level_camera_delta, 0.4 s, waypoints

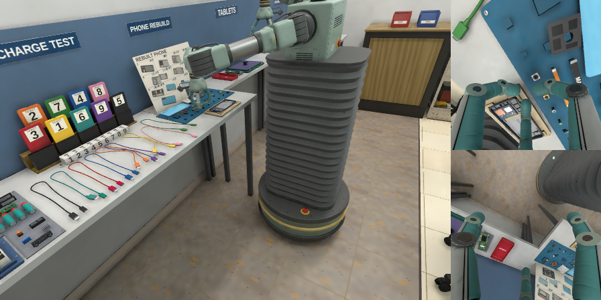R 215 229 1582, 0 100 0, -54 0 -84, 142, tips 0 -82 147, 71 41 147, -71 41 147. L -162 474 1163, 3 100 -2, -86 3 51, 22, tips 0 21 133, 16 -9 133, -16 -9 132. Base. Camera 1310, -4 54 84, 100 8 0

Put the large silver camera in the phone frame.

R500500500 L477503505501499503494t500496499i496501499m503501499 B500500500
